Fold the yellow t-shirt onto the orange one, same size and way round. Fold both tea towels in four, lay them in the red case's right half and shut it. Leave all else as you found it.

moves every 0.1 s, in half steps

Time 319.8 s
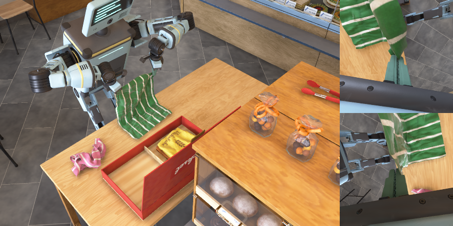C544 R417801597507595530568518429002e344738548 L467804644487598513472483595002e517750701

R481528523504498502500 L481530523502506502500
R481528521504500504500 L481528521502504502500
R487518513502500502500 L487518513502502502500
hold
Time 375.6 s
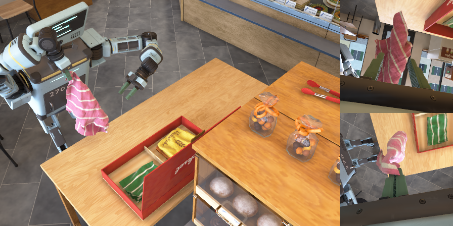C544 R383725534513598512568500427002e308707522 L430790578435547440568500427050e460774688

hold
hold
hold
hold
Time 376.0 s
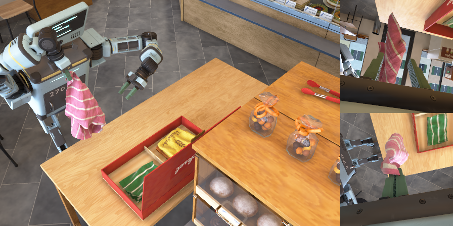C544 R383725534513598512568500427002e308707522 L430790578435547440568500427050e460774688

hold
hold
hold
hold
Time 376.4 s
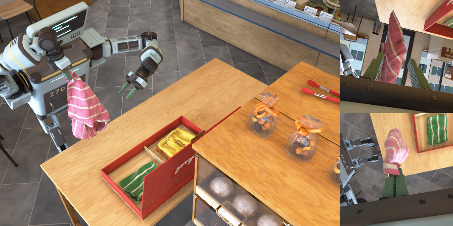C544 R383725534513598512568500427002e308707522 L430790578435547440568500427050e460774688

hold
hold
hold
hold
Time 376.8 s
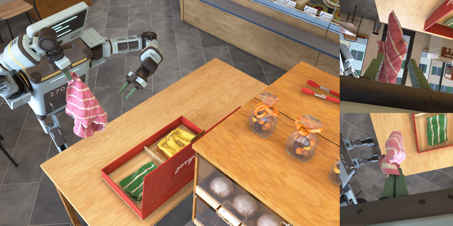C544 R383725534513598512568500427002e308707522 L430790578435547440568500427050e460774688

hold
hold
hold
hold
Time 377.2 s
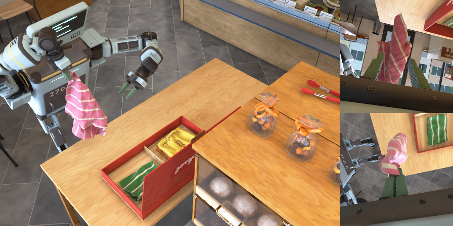C544 R383725534513598512568500427002e308707522 L430790578435547440568500427050e460774688

hold
hold
hold
hold
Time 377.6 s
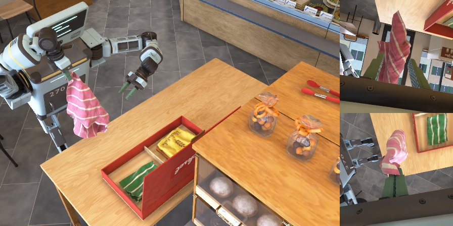C544 R383725534513598512568500427002e308707522 L430790578435547440568500427050e460774688

hold
hold
hold
hold
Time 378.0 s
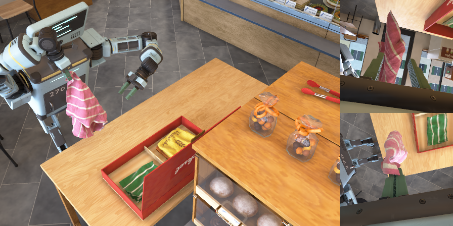C544 R383725534513598512568500427002e308707522 L430790578435547440568500427050e460774688

hold
hold
hold
hold
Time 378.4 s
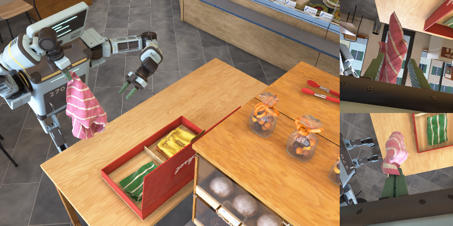C544 R383725534513598512568500427002e308707522 L430790578435547440568500427050e460774688

hold
hold
hold
hold
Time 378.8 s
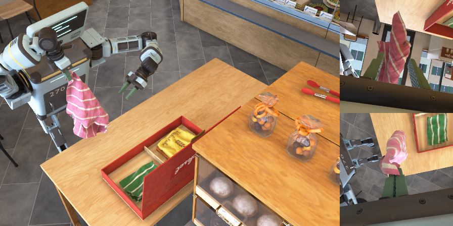C544 R383725534513598512568500427002e308707522 L430790578435547440568500427050e460774688

hold
hold
hold
hold
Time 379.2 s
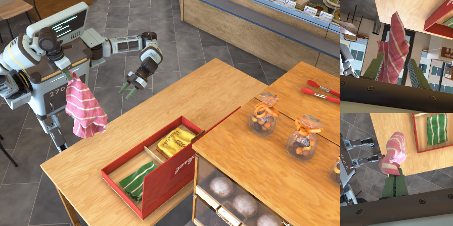C544 R383725534513598512568500427002e308707522 L430790578435547440568500427050e460774688

hold
hold
hold
hold
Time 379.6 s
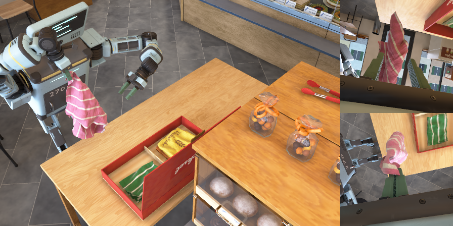C544 R383725534513598512568500427002e308707522 L430790578435547440568500427050e460774688

hold
hold
hold
hold
